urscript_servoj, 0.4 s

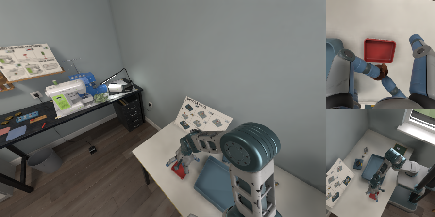R joints -15 -55 22 126 2 27 19, 342 356 837, 6 6 -100, 64 77 8, 12, tips 0 -15 127, 98 0 155, 0 16 126, -108 0 151. Torso joints 581. Base. Camera 3 221 1565, 58 53 -62, 67 -74 0
servoj([-0.2656, -0.9662, 0.3897, 2.1949, 0.0356, 0.4788, 0.3381])
rq_move(236)
set_thumb([0.000, -0.015, 0.127])
set_index([0.098, 0.000, 0.155])
set_middle([0.000, 0.016, 0.126])
set_ring([-0.108, 0.000, 0.151])
set_torso([0.581])
set_base([0.000, 0.000, 0.0000])

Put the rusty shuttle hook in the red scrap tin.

servoj([-0.2890, -0.9661, 0.5142, 2.1874, 0.0326, 0.3591, 0.3570])
rq_move(255)
set_thumb([0.000, -0.013, 0.125])
set_middle([0.000, 0.013, 0.124])
set_ring([-0.109, 0.000, 0.150])
set_base([0.000, 0.000, -0.0001])
